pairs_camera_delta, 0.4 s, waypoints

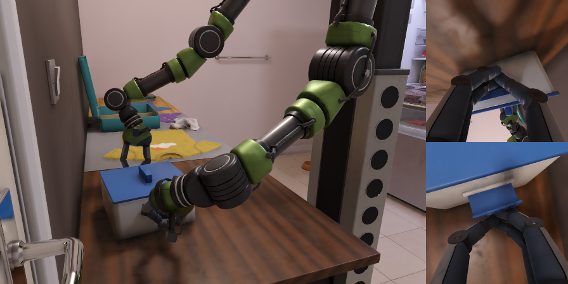R -245 95 963, -4 98 -22, -96 -10 -27, 0, tips 0 -6 145, 12 4 146, -12 3 146. L -116 174 698, -32 55 77, -95 -22 -24, 0, tips 0 6 144, 12 -2 146, -12 -2 146. Base. Camera 425, 1 -96 -28

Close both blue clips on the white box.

R: position x=+12 y=-24 z=-26 rotation rx=+0.2 ry=+0.1 rz=-0.1 thumb thumb_x=+0 thumb_y=+12 thumb_z=-6 index index_x=+0 index_y=-11 index_z=-5 middle middle_x=+0 middle_y=-10 middle_z=-4 | L: position x=-9 y=-34 z=+10 rotation rx=+0.0 ry=-0.1 rz=+0.1 grip=+1 thumb thumb_x=+0 thumb_y=-3 thumb_z=-1 index index_x=+0 index_y=+3 index_z=-2 middle middle_x=+0 middle_y=+3 middle_z=-2 | base forward=+0 left=+0 turn_left=+0.0
